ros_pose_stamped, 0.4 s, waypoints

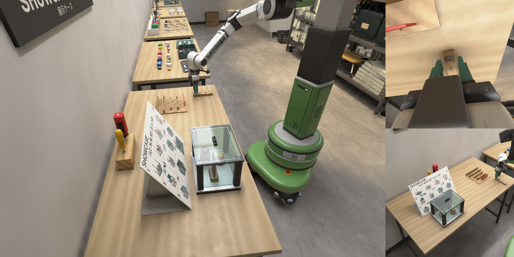R 573 -402 51, -1 0 -100, -35 -94 0, 39. Base. Camera 1187 867 768, -33 -73 -60, -90 44 -4
pose: {position: {x: 0.5733, y: -0.4022, z: 0.0506}, orientation: {x: 0.985, y: -0.175, z: -0.003, w: 0.002}}
gripper: {position: 0.0387}
base: {forward: 0.0000, left: 0.0000, turn_left: 0.000}

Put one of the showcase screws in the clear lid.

pose: {position: {x: 0.5741, y: -0.4035, z: 0.0321}, orientation: {x: 0.985, y: -0.175, z: -0.002, w: 0.003}}
base: {forward: 0.0000, left: -0.0002, turn_left: 0.000}
